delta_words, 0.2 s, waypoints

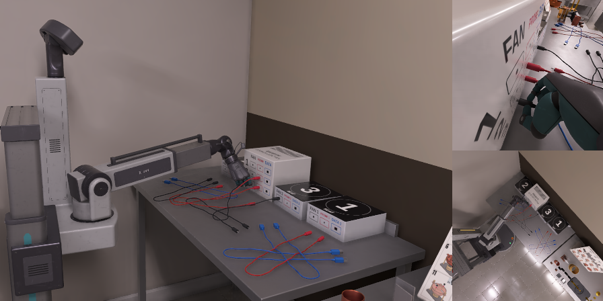R 124 651 1968, 32 88 36, 41 21 -89, 0, tips 16 36 105, 19 58 103, 7 32 69, -8 29 64, -17 31 56. Base. Camera 683, 1 24 97, 100 -3 0

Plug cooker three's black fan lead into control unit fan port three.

R right 8 away 6 tipaway 0 open 1t504523483i505480484m500500501r500500499l501500501 B500500500
